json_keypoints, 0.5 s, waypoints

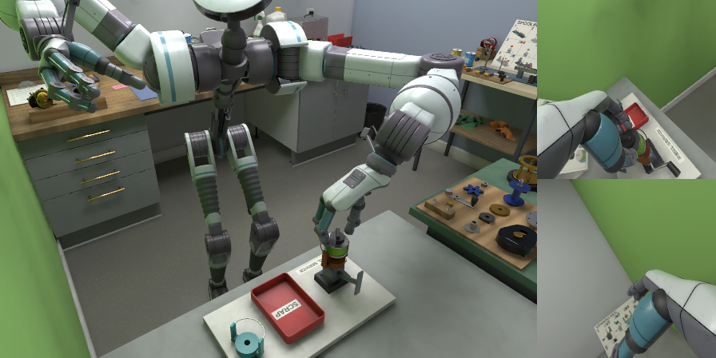R 595 -349 518, 57 73 -38, 82 -54 19, 119, tips 21 -14 152, 30 130 154, 6 130 155. L 725 50 173, 0 0 -100, -12 99 0, 38, tips 21 -29 153, 34 -87 155, 9 -87 154. Base. Camera 1271 -335 735, -78 31 -54, 37 93 0
{"right": {"points": [526.6, -435.6, 563.9, 538.2, -310.8, 504.6, 651.9, -386.3, 530.8], "thumb": [21.3, -13.6, 151.9], "index": [29.9, 129.6, 153.6], "middle": [5.8, 130.3, 154.5]}, "left": {"points": [724.4, 49.8, 293.4, 721.7, 78.6, 173.4, 728.4, 21.0, 173.4], "thumb": [21.5, -29.0, 152.7], "index": [33.6, -87.2, 154.5], "middle": [9.2, -87.4, 154.3]}, "base": [0.0, 0.0, 0.000]}

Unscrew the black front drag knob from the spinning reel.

{"right": {"points": [526.6, -436.0, 563.8, 538.1, -311.1, 504.7, 651.8, -386.6, 530.8], "thumb": [21.2, -13.5, 151.9]}, "left": {"points": [727.6, 48.1, 293.7, 748.7, 67.9, 173.7, 705.8, 28.9, 173.7], "thumb": [21.4, -29.1, 152.7], "index": [33.1, -87.4, 154.5], "middle": [8.7, -87.7, 154.4]}, "base": [0.0, -0.1, 0.000]}
